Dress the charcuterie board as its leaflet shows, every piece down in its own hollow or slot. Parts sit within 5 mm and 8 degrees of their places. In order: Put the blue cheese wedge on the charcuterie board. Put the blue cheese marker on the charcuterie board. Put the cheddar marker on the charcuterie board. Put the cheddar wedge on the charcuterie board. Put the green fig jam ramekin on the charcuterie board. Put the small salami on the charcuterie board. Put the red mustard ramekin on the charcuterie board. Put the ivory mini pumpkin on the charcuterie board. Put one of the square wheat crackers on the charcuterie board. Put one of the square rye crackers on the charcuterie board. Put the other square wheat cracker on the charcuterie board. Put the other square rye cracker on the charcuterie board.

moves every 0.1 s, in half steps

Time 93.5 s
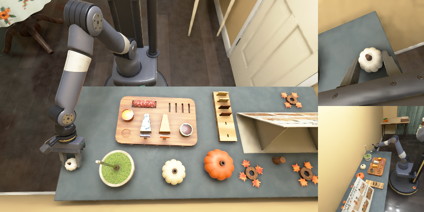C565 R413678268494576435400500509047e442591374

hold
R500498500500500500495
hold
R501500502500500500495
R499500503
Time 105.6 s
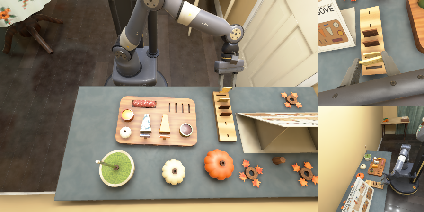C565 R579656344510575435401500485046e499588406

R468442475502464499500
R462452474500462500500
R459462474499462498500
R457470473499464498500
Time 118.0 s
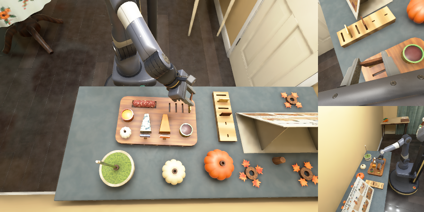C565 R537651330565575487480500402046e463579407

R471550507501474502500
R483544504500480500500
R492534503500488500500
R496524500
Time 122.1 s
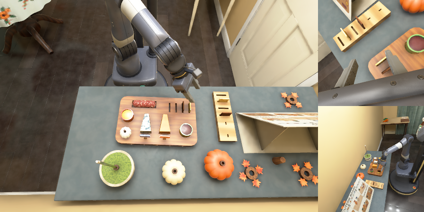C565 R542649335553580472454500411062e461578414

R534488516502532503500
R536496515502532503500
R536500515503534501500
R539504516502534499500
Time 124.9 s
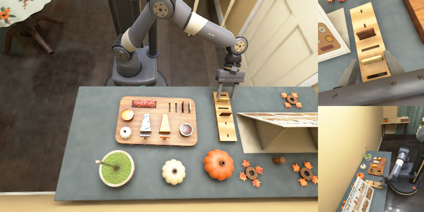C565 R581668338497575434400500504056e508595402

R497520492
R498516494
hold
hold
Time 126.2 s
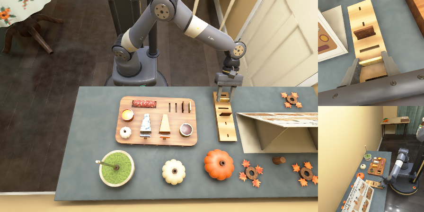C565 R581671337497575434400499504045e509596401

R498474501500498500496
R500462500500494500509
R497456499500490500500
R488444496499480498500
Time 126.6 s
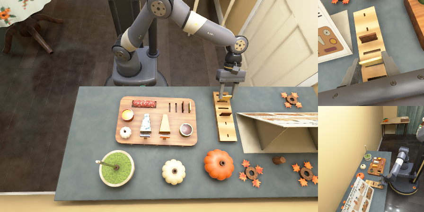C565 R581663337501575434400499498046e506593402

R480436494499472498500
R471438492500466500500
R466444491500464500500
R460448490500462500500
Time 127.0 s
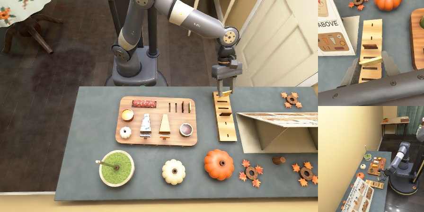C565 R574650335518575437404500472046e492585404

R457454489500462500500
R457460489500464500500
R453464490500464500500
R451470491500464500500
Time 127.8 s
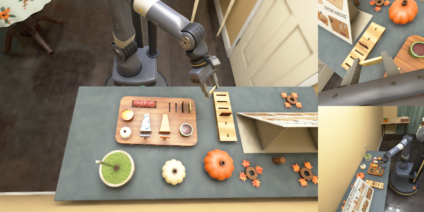C565 R554639331548576456432500427046e466578411

R449498495498468501500
R449502495498468501500
R447510496500468500500
R445518495500466500500
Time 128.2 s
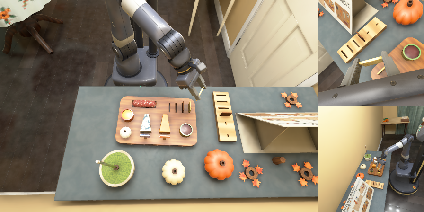C565 R544641331558575468451500413046e461578414

R441526497500464500500
R442534499498464501500
R443542501498464501500
R446552501501464502500
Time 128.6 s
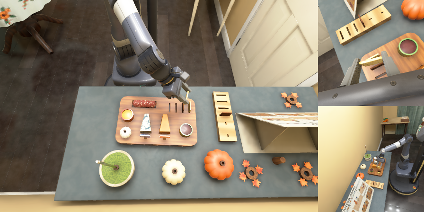C565 R532649330564575484476500403046e461578412

R453556501500468500500
R468554502500474500500
R479546501498480501500
R489536502499488503500
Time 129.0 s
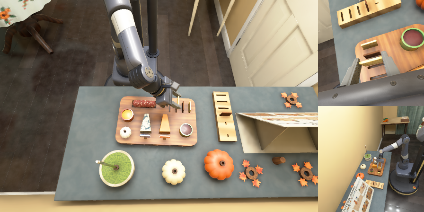C565 R526659331566575496494500400046e462579405

R497526502
R498512501500498500500
hold
hold
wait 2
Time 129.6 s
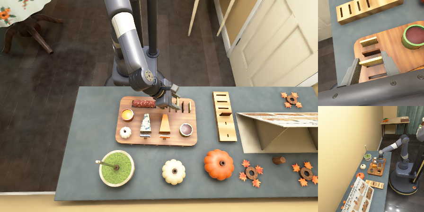C565 R525662331566575497496500400046e463579403

R500504500
R500508500500502500500
R498510501
R498510501499502498500
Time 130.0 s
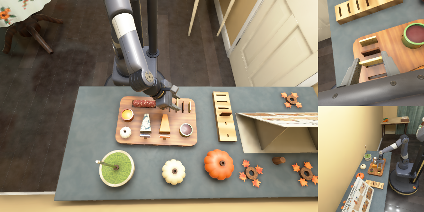C565 R526664331566575496495500400046e463579402

R498510501
R498510501
R498510501
R500510500
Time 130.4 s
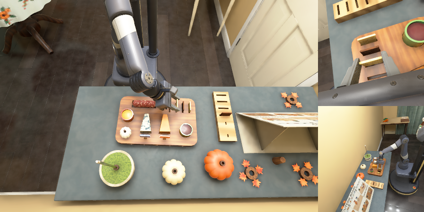C565 R526666331566575496494499400046e464580402

R499512498
R498514501
R498518501
R500518500
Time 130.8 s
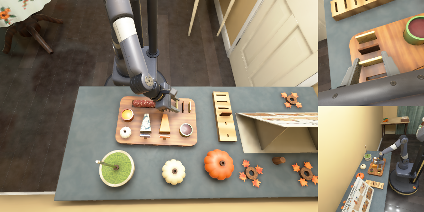C565 R526669331566575496494499400046e464580400

R498512501
hold
hold
hold
R500498500500500500511
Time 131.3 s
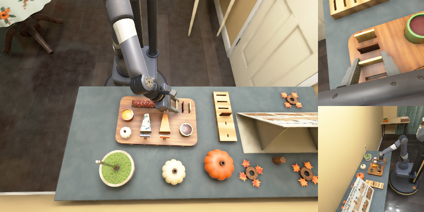C565 R525671331566575496494499400046e464580399

hold
hold
hold
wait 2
R497480499
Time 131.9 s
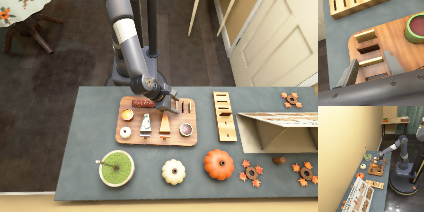C565 R526670331566575496494500400057e464580399

R500458500500504500500
R506440501501514502500
R513432501501526502500
R523432502500532504500
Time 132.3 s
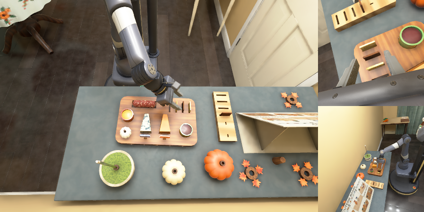C565 R527657331564576487481500402057e462579407

R530438502500534504505
R534448502500534504500
R535454503503534505500
R538464504503534505500
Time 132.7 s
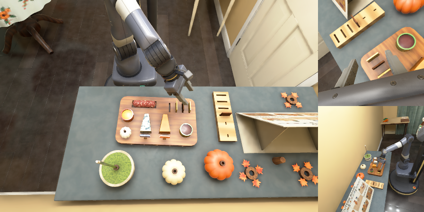C565 R535647331555579473457500410062e460578415

R540472503503532505500
R543478504502532503500
R543486504503534501500
R544492503503534501500
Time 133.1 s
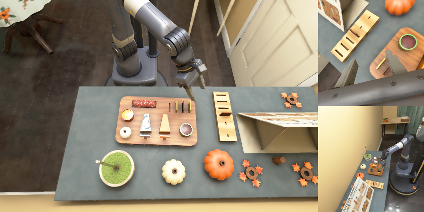C565 R544643332545581462436500423062e462578414

R546498501503534501500
R549502502500536500500
R549508502499536498500
R549512502498536497500
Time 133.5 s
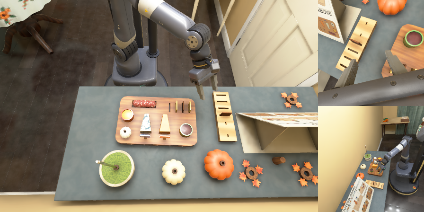C565 R555644332533581451418499443062e469579410

R550516501498536497500
R550518501496536498500
R549522499495536496500
R549524499495534496500
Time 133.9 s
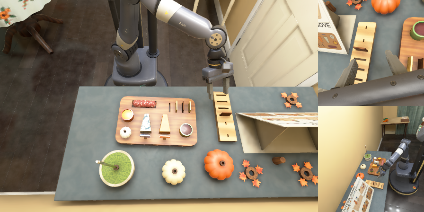C565 R566648331520579442406499467062e481582405

R549526499493534497500
R548530498493534497500
R546534494496534498500
R537534491497530499500
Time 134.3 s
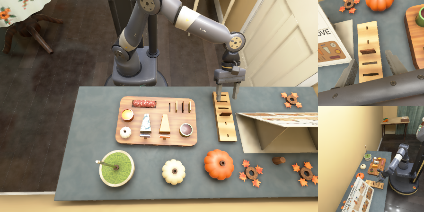C565 R577655330505576436400500492062e497589401

R530532491497524499500
R515524490497516499500
R505518490499510498500
R500508493500506500500
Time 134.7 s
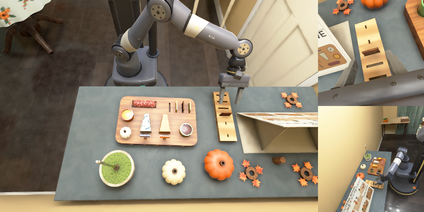C565 R580660328498576435400500503062e506595398

R499500498500502500500
hold
hold
R500508486
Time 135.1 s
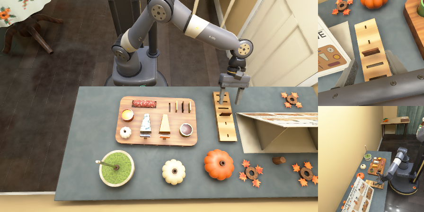C565 R580660328498575434400500504062e507595398

R501518471500498500497
R500530467
R498534471499500498497
R498532478
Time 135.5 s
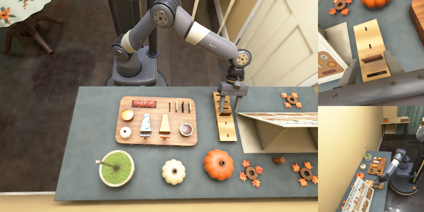C565 R580667321498575434400500503055e509598394

R499524487500500500497
R500518493
R500514496
R498508497
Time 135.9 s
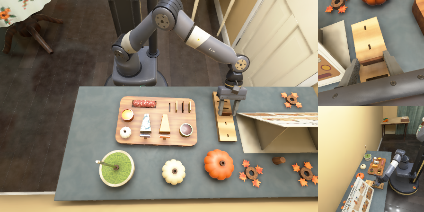C565 R581671319498576434400500503052e511599393

hold
R498498501
R498498501500500500497
hold
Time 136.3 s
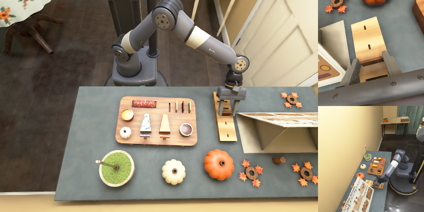C565 R581671319498576434400500503049e511599393

R498498501500500500497
hold
R498498501500500500497
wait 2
R498498501499500498496
R498498501499500498509
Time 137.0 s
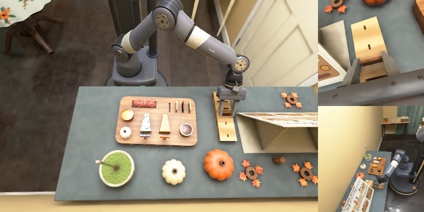C565 R580671319498575434400500503045e511599393

hold
hold
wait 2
R498488501
R498474501500498500500
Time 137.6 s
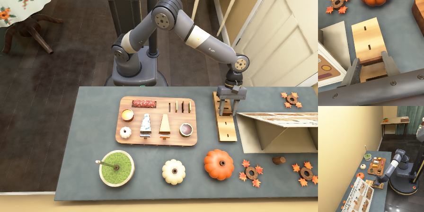C565 R580670319498575434400500503046e511599393

R498462501500496500500
R496454500500490500500
R488444500500480500500
R477434501500472500500
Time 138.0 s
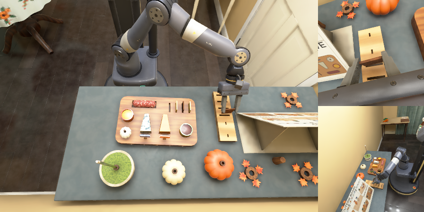C565 R579659319505575434400500492046e505595395

R466436503502468499500
R460442504502464499500
R456448505500464500500
R454454506500464500500
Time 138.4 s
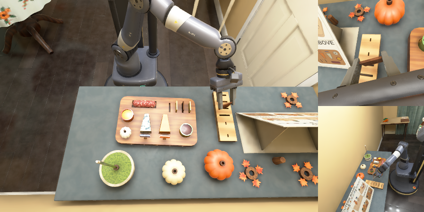C565 R570647320523576438406500466046e490586399

R452460507500464500500
R448464507500464500500
R446468508500464500500
R445474511500464500500
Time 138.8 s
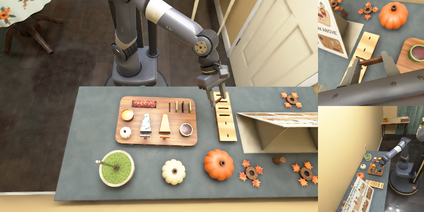C565 R560640322539575447419501442046e475581405

R445480511500464500500
R443484510500466500500
R443490510500466500500
R441496512499466503500
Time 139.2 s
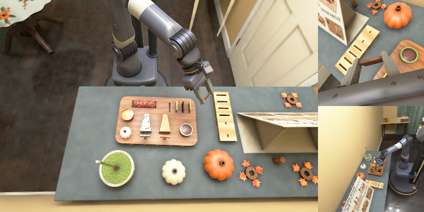C565 R548638325551575459436501423046e465578411

R439504513499466503500
R437510512501466502500
R434516511500466500500
R432524513500464500500
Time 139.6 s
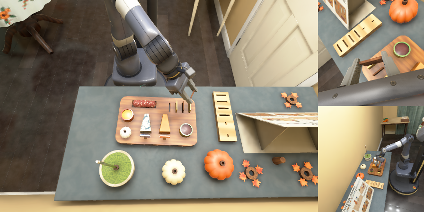C565 R534641328560575473458501409046e460578415

R433536514500464500500
R435546513500464500500
R441556512500466500500
R450560508499468503500
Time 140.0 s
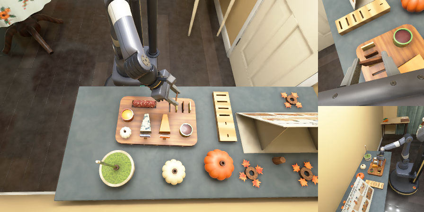C565 R521651330565575489482501402046e460578412

R465560505499474503500
R482552505500480500500
R492538503500488500500
R497526502
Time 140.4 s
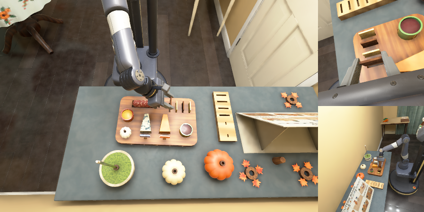C565 R518661331566575498495501400046e461579405

R498514501
hold
hold
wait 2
R498502501
